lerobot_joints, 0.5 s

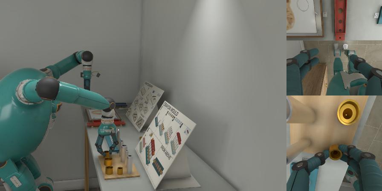R joints 100 100 -91 114 -83 70 16, 425 -396 855, 0 0 -100, -94 -33 0, 17, tips 0 -17 144, 12 17 146, -12 18 146. L joints 124 77 -69 130 -61 93 -7, 343 160 1039, 0 -1 -100, 0 -100 1, 70, tips 0 44 146, 12 -43 147, -12 -43 147. Torso joints 415. Camera 304 -1698 1392, 21 96 -19, 98 -21 4
{"right_j1.pos": 100.4, "right_j2.pos": 100.0, "right_j3.pos": -91.1, "right_j4.pos": 114.3, "right_j5.pos": -82.9, "right_j6.pos": 69.9, "right_j7.pos": 15.7, "right_grip.pos": 14, "right_thumb_x.pos": 0.0, "right_thumb_y.pos": -17.2, "right_thumb_z.pos": 144.5, "right_index_x.pos": 11.5, "right_index_y.pos": 16.8, "right_index_z.pos": 146.0, "right_middle_x.pos": -11.5, "right_middle_y.pos": 17.8, "right_middle_z.pos": 146.1, "left_j1.pos": 124.0, "left_j2.pos": 76.8, "left_j3.pos": -68.7, "left_j4.pos": 130.4, "left_j5.pos": -61.2, "left_j6.pos": 93.1, "left_j7.pos": -6.5, "left_grip.pos": 55, "left_thumb_x.pos": 0.0, "left_thumb_y.pos": 44.2, "left_thumb_z.pos": 145.8, "left_index_x.pos": 11.5, "left_index_y.pos": -42.6, "left_index_z.pos": 146.7, "left_middle_x.pos": -11.5, "left_middle_y.pos": -42.7, "left_middle_z.pos": 146.7, "t1.pos": 414.7}

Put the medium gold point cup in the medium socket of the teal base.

{"right_j1.pos": 104.9, "right_j2.pos": 101.8, "right_j3.pos": -86.2, "right_j4.pos": 117.8, "right_j5.pos": -79.1, "right_j6.pos": 77.8, "right_j7.pos": 18.8, "right_grip.pos": 2, "right_thumb_x.pos": 0.0, "right_thumb_y.pos": 4.1, "right_thumb_z.pos": 134.6, "right_index_x.pos": 11.5, "right_index_y.pos": -0.4, "right_index_z.pos": 139.3, "right_middle_x.pos": -11.5, "right_middle_y.pos": -1.0, "right_middle_z.pos": 138.8, "left_j1.pos": 124.0, "left_j2.pos": 76.9, "left_j3.pos": -68.7, "left_j4.pos": 130.4, "left_j5.pos": -61.2, "left_j6.pos": 93.1, "left_j7.pos": -6.6, "left_grip.pos": 55, "left_thumb_x.pos": 0.0, "left_thumb_y.pos": 43.9, "left_thumb_z.pos": 146.0, "left_index_x.pos": 11.5, "left_index_y.pos": -42.7, "left_index_z.pos": 146.9, "left_middle_x.pos": -11.5, "left_middle_y.pos": -42.7, "left_middle_z.pos": 146.9, "t1.pos": 414.7}
